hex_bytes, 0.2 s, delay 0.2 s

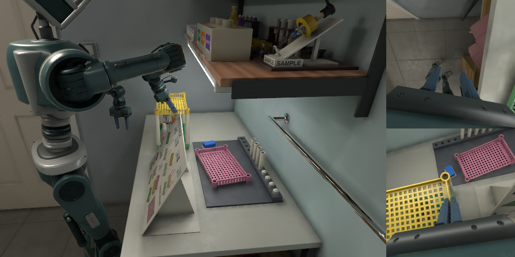R -89 442 1114, 51 86 5, 11 0 -99, 3. L -401 608 1266, 0 100 0, 99 0 -16, 46. Base. Camera 670, 0 44 90, 100 0 0

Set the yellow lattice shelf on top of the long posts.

8008008008087FF804CD9800800800800800800959800800800
